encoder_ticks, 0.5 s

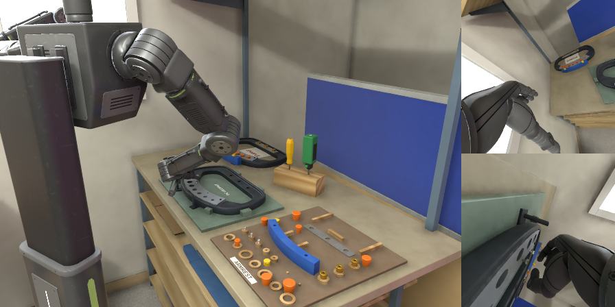R joints 43 14 -110 82 -36 -67 42, 474 4 67, 80 -39 -46, 44 90 0, 8, tips 15 25 90, 15 54 92, 6 37 62, -8 33 55, -18 33 50. L joints -66 79 94 128 86 -81 27, 383 402 488, 1 0 -100, -100 0 -1, 81, tips 13 10 103, 18 -89 104, 3 -90 105, -11 -90 102, -24 -88 86. Torso joints 891. Base. Camera -530 -805 609, 79 52 -33, 54 -84 -2
2540,2212,799,2977,1641,1287,2527,8,15,25,90,15,54,92,6,37,62,-8,33,55,-18,33,50,1292,2941,3118,3505,3030,1129,2355,81,13,10,103,18,-89,104,3,-90,105,-11,-90,102,-24,-88,86,891,0,0,2048

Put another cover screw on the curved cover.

2583,2289,900,3094,1901,1408,2516,8,15,25,90,15,53,92,6,37,62,-8,33,55,-18,33,50,1292,2941,3118,3505,3030,1129,2355,81,13,10,103,18,-89,104,3,-90,105,-11,-90,102,-24,-88,86,892,0,0,2048
